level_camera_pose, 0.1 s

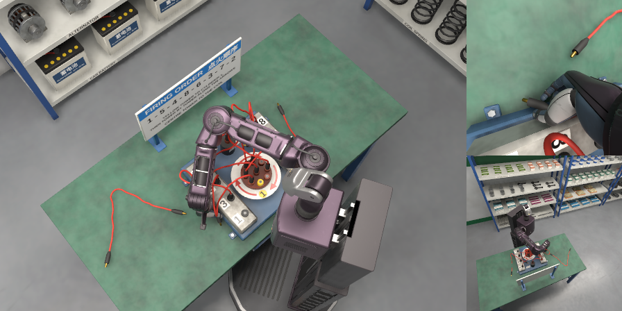R -41 1715 463, 69 72 -5, -70 68 21, 11, tips 13 23 104, 13 56 105, 5 37 63, -9 34 56, -18 33 50. Base. Camera 1744, 1 93 38, 100 -1 0
R490929366569572495430568521011t500500500i500500500m500500500r500500500l500500500 B500500500

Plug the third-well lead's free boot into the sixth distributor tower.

R490929366569572495430568521008t500504500i500496500
